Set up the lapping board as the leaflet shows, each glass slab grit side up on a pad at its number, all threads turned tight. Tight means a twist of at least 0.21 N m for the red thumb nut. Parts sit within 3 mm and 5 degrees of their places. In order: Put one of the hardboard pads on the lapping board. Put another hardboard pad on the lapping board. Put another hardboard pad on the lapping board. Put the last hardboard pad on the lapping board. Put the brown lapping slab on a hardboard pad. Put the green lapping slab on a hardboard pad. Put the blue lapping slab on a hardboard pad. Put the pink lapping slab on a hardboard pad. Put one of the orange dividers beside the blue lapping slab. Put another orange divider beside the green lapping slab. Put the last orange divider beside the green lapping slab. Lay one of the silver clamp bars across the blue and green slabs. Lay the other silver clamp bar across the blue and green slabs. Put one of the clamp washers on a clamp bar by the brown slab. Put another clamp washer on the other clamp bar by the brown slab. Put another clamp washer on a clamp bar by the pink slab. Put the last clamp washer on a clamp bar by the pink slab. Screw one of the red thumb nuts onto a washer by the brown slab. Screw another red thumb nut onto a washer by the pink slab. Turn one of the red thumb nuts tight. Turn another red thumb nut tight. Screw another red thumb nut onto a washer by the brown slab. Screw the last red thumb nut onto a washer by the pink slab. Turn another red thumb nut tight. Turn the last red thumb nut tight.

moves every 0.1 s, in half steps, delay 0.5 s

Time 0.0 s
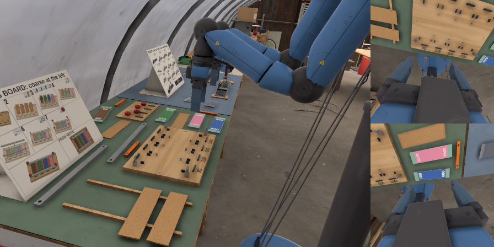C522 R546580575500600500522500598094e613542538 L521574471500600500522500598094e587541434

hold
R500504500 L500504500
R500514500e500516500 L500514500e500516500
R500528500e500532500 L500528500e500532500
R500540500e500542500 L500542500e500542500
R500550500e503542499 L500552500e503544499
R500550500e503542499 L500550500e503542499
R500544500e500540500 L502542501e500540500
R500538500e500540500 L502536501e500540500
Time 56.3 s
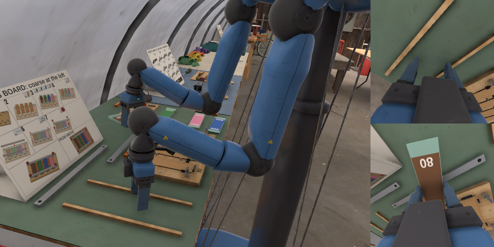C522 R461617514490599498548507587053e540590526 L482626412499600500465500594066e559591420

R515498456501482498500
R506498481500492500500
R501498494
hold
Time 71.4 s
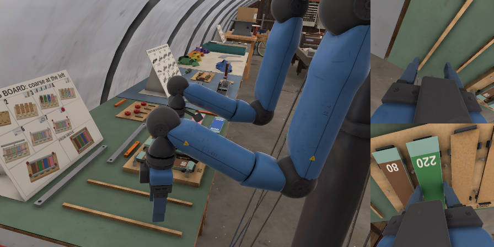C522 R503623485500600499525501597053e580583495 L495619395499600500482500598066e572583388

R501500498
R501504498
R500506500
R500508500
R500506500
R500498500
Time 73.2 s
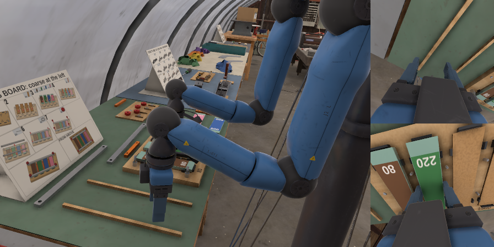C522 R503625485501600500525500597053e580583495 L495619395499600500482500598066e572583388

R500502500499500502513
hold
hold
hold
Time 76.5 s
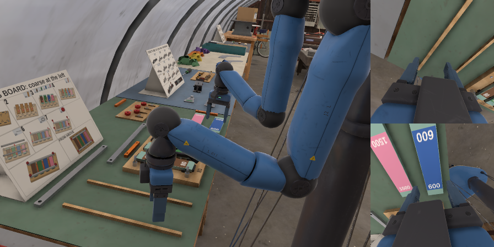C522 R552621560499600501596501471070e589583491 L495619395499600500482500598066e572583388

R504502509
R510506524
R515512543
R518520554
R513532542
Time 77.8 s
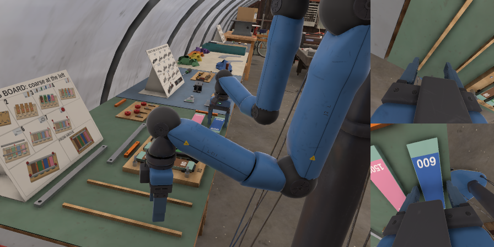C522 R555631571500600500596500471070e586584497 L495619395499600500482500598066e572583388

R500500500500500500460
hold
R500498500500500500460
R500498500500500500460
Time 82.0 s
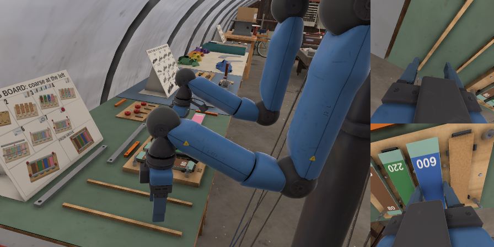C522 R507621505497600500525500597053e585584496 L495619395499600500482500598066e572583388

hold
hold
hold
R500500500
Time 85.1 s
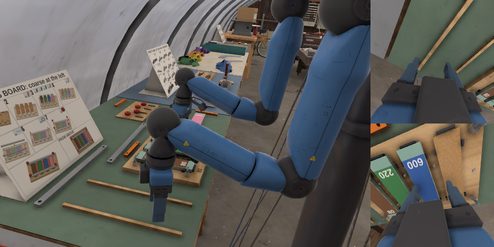C522 R510619514499600499546501589070e585584496 L495619395499600500482500598066e572583388

R529500592501562498500
R530500590501562498500
R529500592503564499500
R530500590502564501500
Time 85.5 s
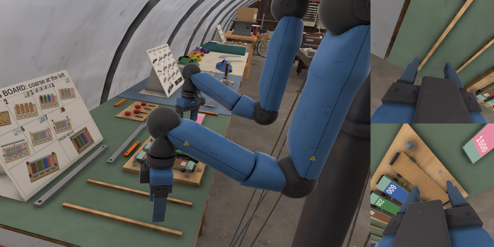C522 R517619534500600499582500558070e584584497 L495619395499600500482500598066e572583388

R527500579500556500500
R522502567501546498500
R514510544501530498500
R507516520503514499500
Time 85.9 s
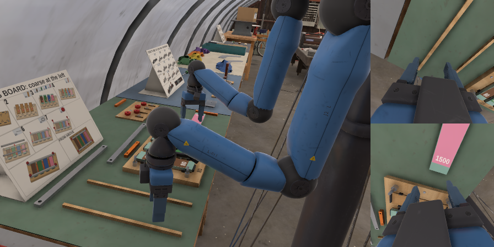C522 R524619554500600500599500513070e580583502 L495619395499600500482500598066e572583388

R502512505
hold
R498500499500500500500
hold
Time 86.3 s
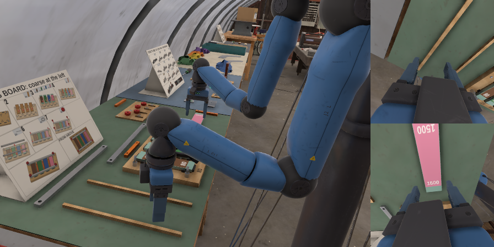C522 R528620568500600499598500479070e576582508 L495619395499600500482500598066e572583388

hold
hold
R504500509
R508502523
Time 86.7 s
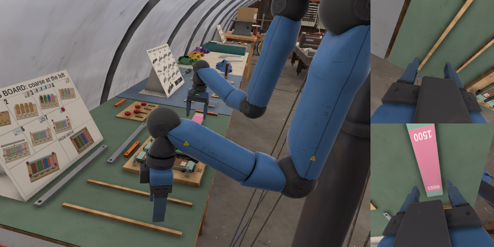C522 R529622569500600500597500477070e577582508 L495619395499600500482500598066e572583388

R511510543
R515518556
R511530543
R504538521
R502532505
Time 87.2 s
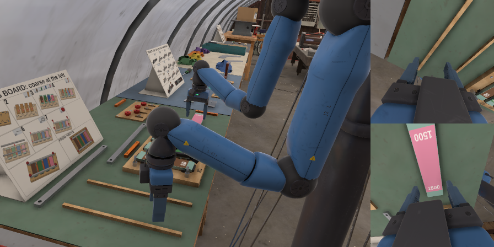C522 R529622570500600500597500477070e576582509 L495619395499600500482500598066e572583388

R500518500
hold
hold
R500500500500500500460
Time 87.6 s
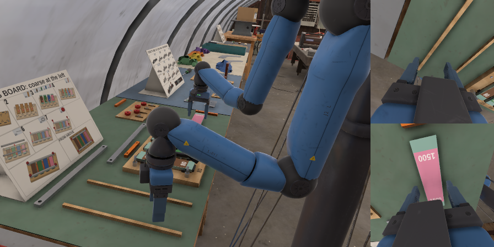C522 R531627579500600499597500477070e574581514 L495619395499600500482500598066e572583388

R500502500500500500460
R500500500500500500460
hold
hold
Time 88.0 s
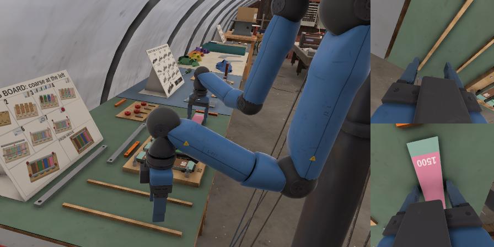C522 R531631580500600500597500477070e575581513 L495619395499600500482500598066e572583388

R500500500500500500460
R500500500500500500490
R500500500500500500490
R500500500500500500490
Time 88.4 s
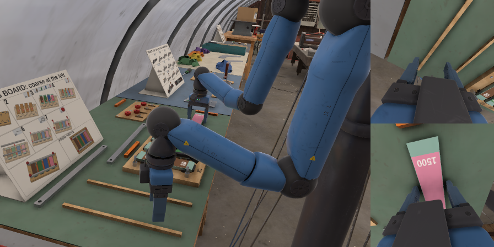C522 R531631580500600500597500477066e575581513 L495619395499600500482500598066e572583388

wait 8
R500502500
hold
hold
R500488500503500502500
R498468499507500504500
R496438491507492504500
R491418475505480503500
R483426449505460503500
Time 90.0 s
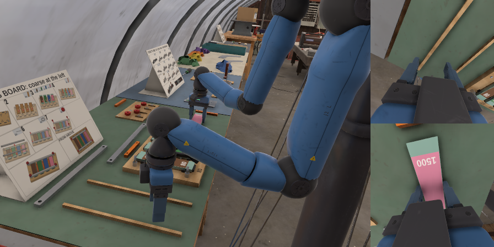C522 R531631580500600500597500477053e575581514 L495619395499600500482500598066e572583388

R474446428504442500500
R472470418504434500500
R470488417504432500500
R471498415503432499500
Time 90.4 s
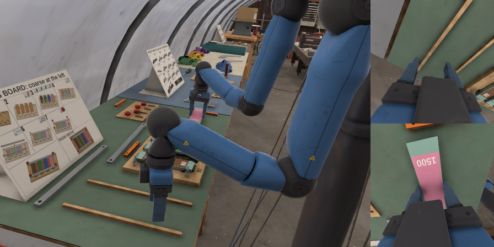C522 R530620577497600505599503484053e576582511 L495619395499600500482500598066e572583388

R471500415501432498500
R471500415501432498500
R471498415503434499500
R471498415503432499500
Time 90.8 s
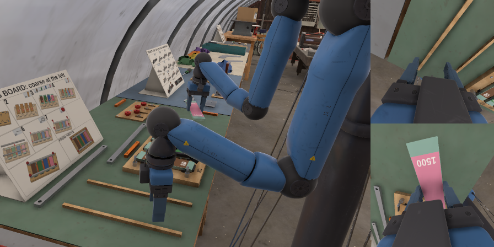C522 R524612561494600507595503531053e579583503 L495619395499600500482500598066e572583388

R473502416501434498500
R476516427499442497500
R480530441498454495500
R490532465497472494500
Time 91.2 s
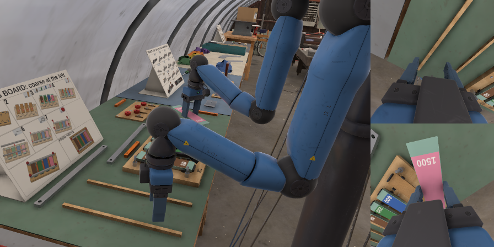C522 R518612542493600506568501574053e584584497 L495619395499600500482500598066e572583388

R497530485497488494500
R500524496497498494500
R501518498498500495500
R501514498497500496500
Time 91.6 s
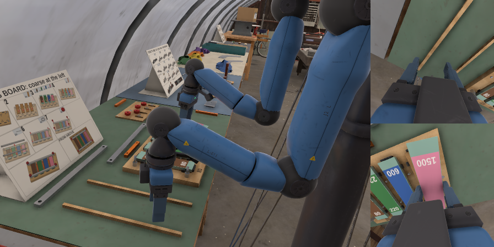C522 R513616526494600503530499595053e586584496 L495619395499600500482500598066e572583388

R501512498499500497500
hold
hold
R502498501
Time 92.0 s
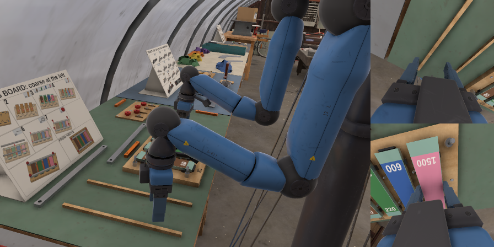C522 R512622524498600501525500597053e585584496 L495619395499600500482500598066e572583388

hold
hold
hold
R500500500
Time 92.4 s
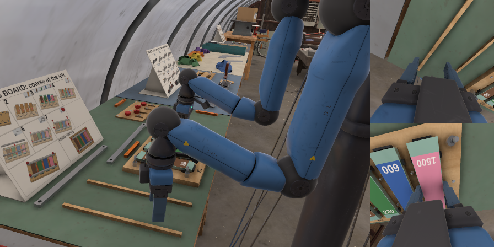C522 R513624524500600500525500597053e585584496 L495619395499600500482500598066e572583388

R500502500
R501506498
R501508498498500499500
R500506500
R500504500
R500504500
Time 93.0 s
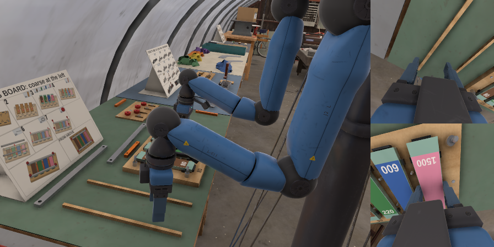C522 R513624524500600500525500597053e585584496 L495619395499600500482500598066e572583388

hold
R500498500500500500500
hold
hold
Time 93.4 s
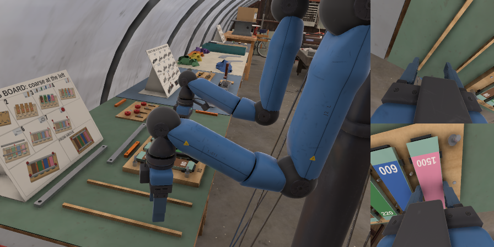C522 R513626524500600500525500597053e585584496 L495619395499600500482500598066e572583388

hold
hold
hold
R500500500500500500513
hold
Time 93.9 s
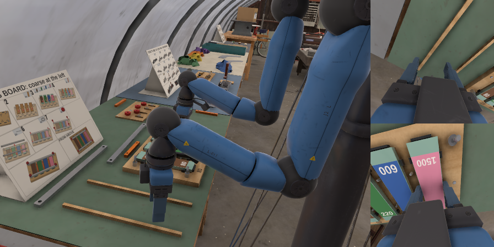C522 R513626524500600500525500597053e585584496 L495619395499600500482500598066e572583388

hold
R502500501
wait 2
R498486499502500508500 L500490500501500503500
R495470502506500515500 L500478500501500507500
R492446510506506515500 L503460499501500514500
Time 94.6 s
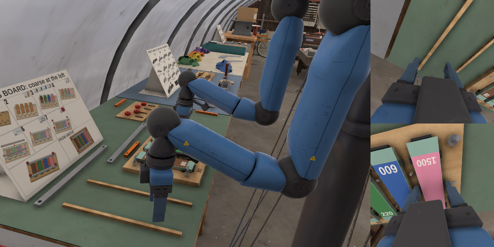C522 R513626524500600500525500597066e585584496 L495619395499600500482500598066e572583388

R486428522504514514464 L504444500502500522500
R469430547500532512500 L503436499503500524500
R454448571498552508500 L502438501502500522500
R446472585496562503500 L502454501500500516500
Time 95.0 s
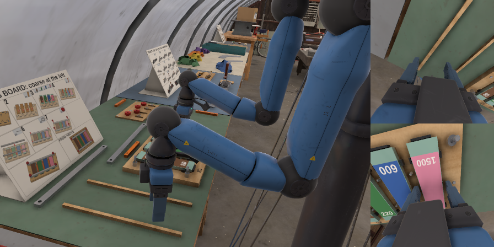C522 R512624524496600501525500597066e587584495 L495617395497600500482499598066e573583388

R445492586495562497500 L500472500501500510500
R448498585493562496500 L498488499
R449498584492562498500
R448500585494564499500
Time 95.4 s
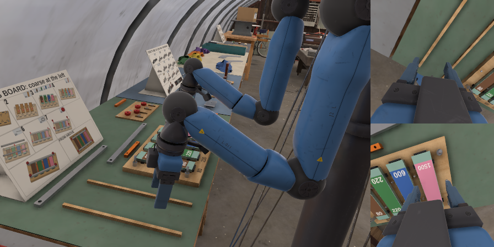C522 R507610532487599505542501591065e579583499 L496605394481598502482495598066e578584388

R446500585495564497500
R446500585493562496500
R446500585493562496500
R449500584495564497500
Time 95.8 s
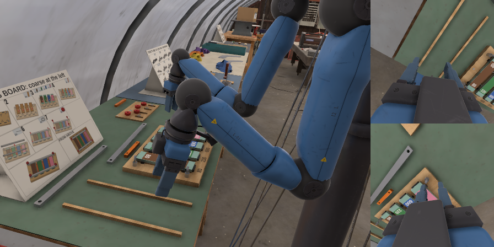C522 R496608551491600505579504561030e562579511 L496600395475597502483493598066e579584388

R450498582496562495500
R452498574497556496500
R459498562500548500500
R471500544500532500500
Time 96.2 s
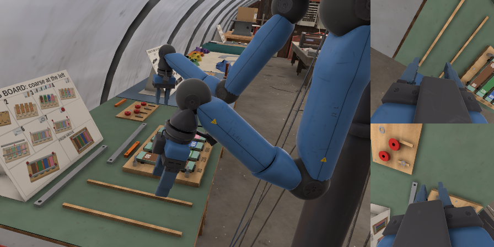C522 R484608569496600502599503517030e546569525 L496600394475597502483493598066e579584388

R483500527500518500500
R491500511502510501500
hold
hold
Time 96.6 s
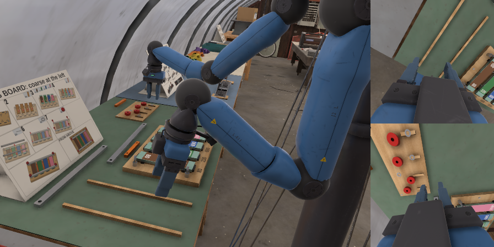C522 R473608587500600500596500472030e534554538 L496600395475597502483493598066e579584388

hold
R500502500
R500510500e500512500 L500510500e503510499
R501526498e500528500 L502526501e503528499
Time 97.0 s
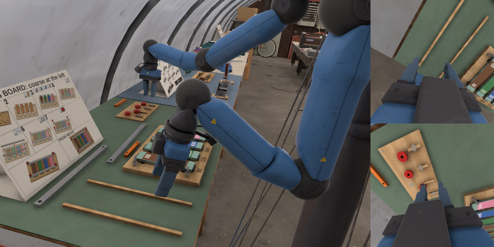C522 R470608592501600500591499459030e531549541 L496600395475597502483493598066e579584388

R501540498e500540500 L502540501e503540499
R500544500e500542500 L500544500e503542499
R499538502e500540500 L500538500e500540500
R500524500e500530500 L500524500e497532501
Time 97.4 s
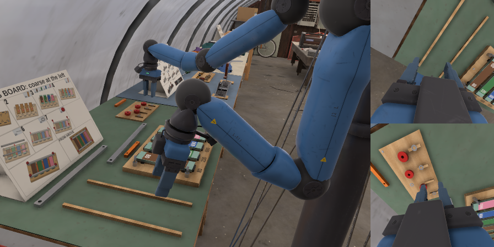C522 R470608592500600500591500459030e531550541 L496600394475597502483493598066e579584388

hold
hold
hold
hold
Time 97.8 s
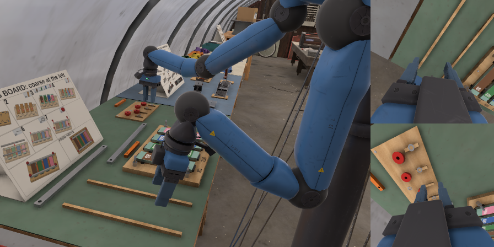C522 R470617592500600500591500460030e531559541 L496609395475597502483493598066e580593388

hold
B501498501
B503490504
B507478510
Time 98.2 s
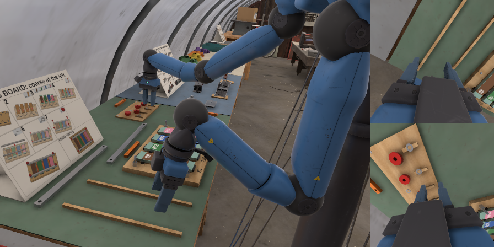C522 R470619592500600500591500460030e531560541 L496611395475597502483493598066e579595388

B512466516
B516455521
B518447524
B520443526
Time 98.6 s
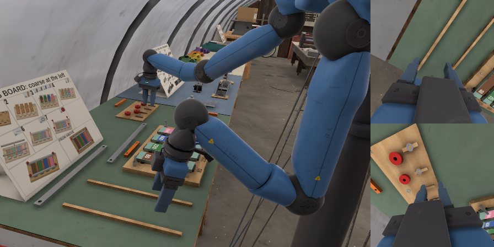C522 R469618592500600500592500460030e531560542 L496611395475597503482493598066e579595389

B521443526
B520445526
B517449524
B515457520
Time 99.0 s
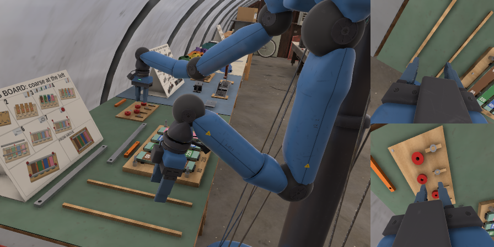C522 R455619603500600500594500466030e519560556 L494611408475597501476493597066e577595407

B512467515
B507479510
hold
hold
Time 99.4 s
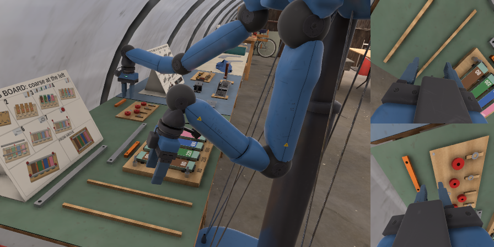C522 R435619616500600500596500473030e504560575 L489611425475597499469493595066e573595430

hold
hold
hold
hold
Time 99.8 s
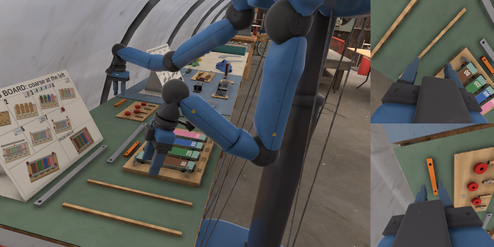C522 R427620622501600500597499476030e497560582 L487611432475597498466494594066e571595439

hold
hold
L502500497
hold
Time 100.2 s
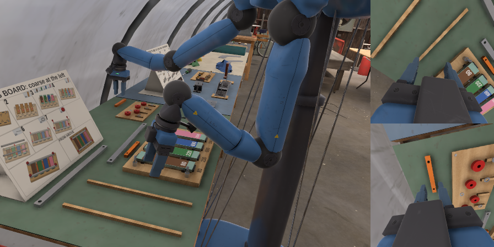C522 R428619620500600500597500476030e497560581 L488611431475597498466493594066e571595439

R500502500
R502510501
R503518502
R504520500500498500500
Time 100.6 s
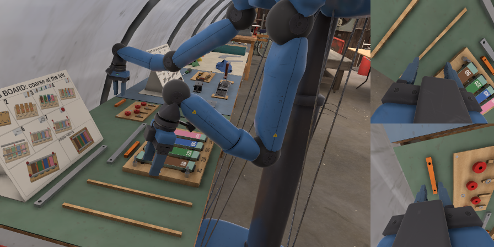C522 R427619621500600500597500476030e497560581 L488611431475597498466493594066e571595439

R503518499
R503512499
hold
hold
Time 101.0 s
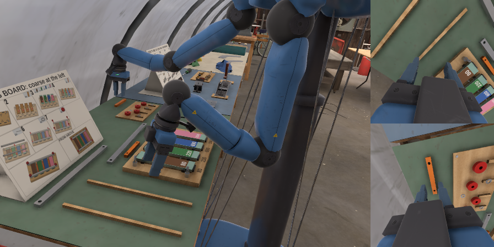C522 R428621621500600500597500476030e497561581 L487611431475597498466493594066e571595439

hold
hold
R500504504500502500500
R500510512
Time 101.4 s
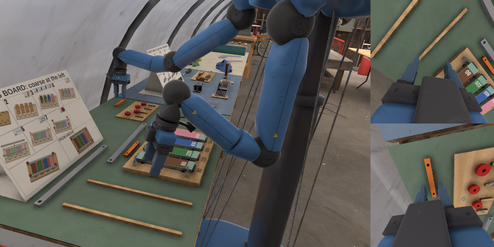C522 R428624621500600500597500477030e497561581 L488611431475597498466493594066e571595439

R500520512499502502500
R501526507
R501522503
R500512500
R501506498
hold
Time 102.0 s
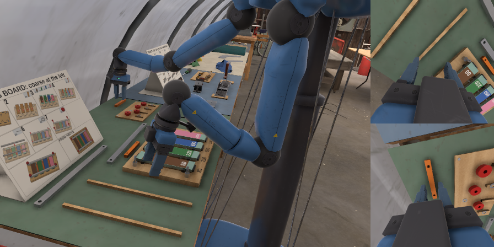C522 R428625622500600500597500476030e497560582 L488611431475597498466493594066e571595439

R500502500
R500500500500500500470
hold
R500500500
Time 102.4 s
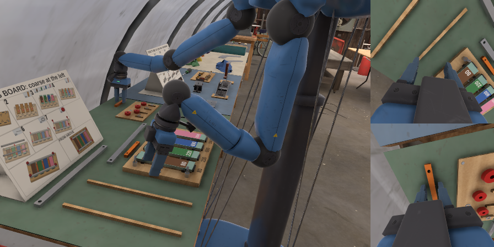C522 R428629623500600500597500476030e497559583 L488611431475597498466493594066e571595439

hold
hold
hold
hold
hold
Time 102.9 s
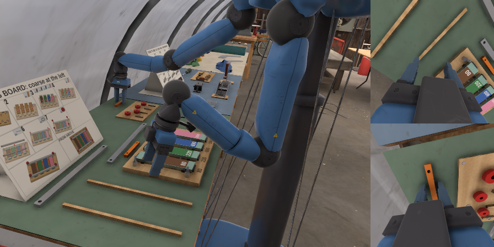C522 R428630623500600500597500476030e497559583 L488611431475597498466493594066e571595439

hold
hold
hold
hold
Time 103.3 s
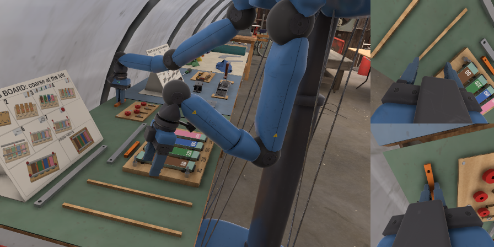C522 R428630623500600500597500476013e496559583 L488611431475597498466493594066e571595439

R501486498
R502470497
R506448490502494501500
R513432477502488501500
R528444449501474503500
R543466423503462504500
R552486406504454505500
R556494399503448506500
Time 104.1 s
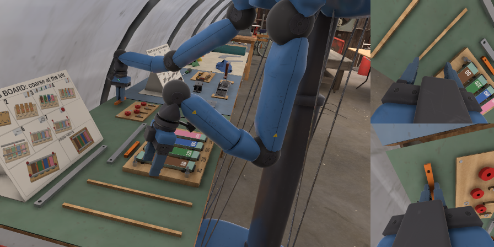C522 R429624622499600500597501477013e498562581 L487611431475597498466493594066e571595439

R559500393505444507500
R560502392505444507500
R558502391505444507500
R558500392505444507500
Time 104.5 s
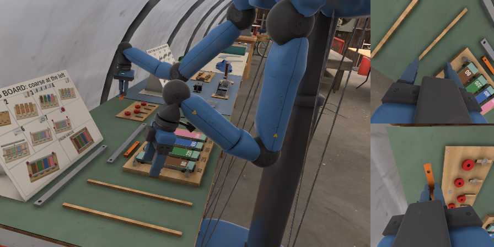C522 R437615607495600502600505503013e509576571 L488611431475597498466493594066e571595439

R558500392505446507500
R558502391504446505500
R558502391504444505500
R560500392504444505500
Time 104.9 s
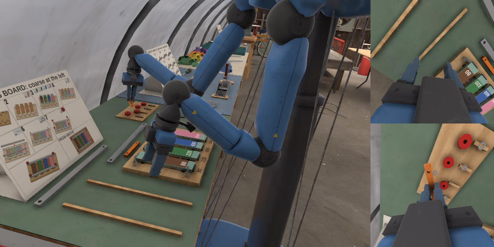C522 R450615584487599503589510544013e526588558 L488611431475597498466493594066e571595439

R561500390503444504500
R559502389503444504500
R558502391503444504500
R560500392503446502500
